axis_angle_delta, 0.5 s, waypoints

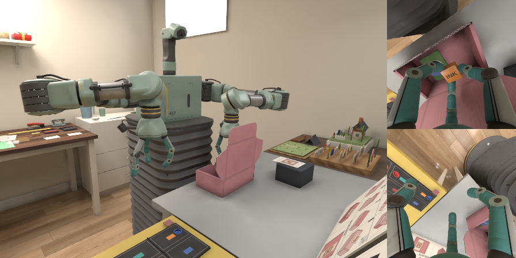R 342 -288 967, 0 0 -100, -32 95 0, 91, tips 0 -78 146, 37 22 147, -32 21 146. L 346 79 907, 0 0 -100, -9 100 0, 33, tips 0 23 145, 22 -12 146, -23 -12 146. Base. Camera 945 -629 1236, -74 63 -22, 64 76 1

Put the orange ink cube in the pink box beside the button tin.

right position: 0.0 0.0 0.0; thumb: 0.0 0.0 -0.1; index: 0.0 0.0 0.0; middle: 0.1 0.0 0.0
left position: 0.7 0.1 -4.3; rotation: 0.02 0.01 -1.00 1.1; gripper: 1.8; thumb: 0.0 -0.9 -0.4; index: -1.6 0.7 -0.7; middle: 1.7 0.6 -0.7
base: 0.0 0.0 0.0
